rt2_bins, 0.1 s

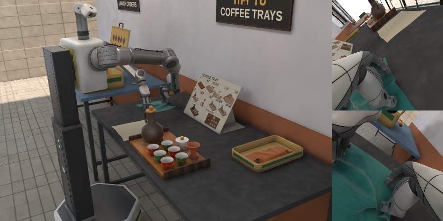R 648 106 16, 1 2 -100, 20 98 2, 46, tips 14 24 133, 26 88 136, 7 86 135, -11 44 71. L 487 137 16, 0 -2 -100, 20 98 -2, 59, tips 13 -13 134, 26 -87 135, 7 -90 135, -11 -44 71. Base. Camera -569 -1825 828, 50 79 -36, 84 -55 -4

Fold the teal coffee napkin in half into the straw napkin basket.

0 128 128 128 128 128 128 95 128 126 128 128 126 128 128 128 128 128 128 128 128 128 128 128 128 128 125 128 127 128 128 129 128 128 128 128 128 128 126 128 128 128
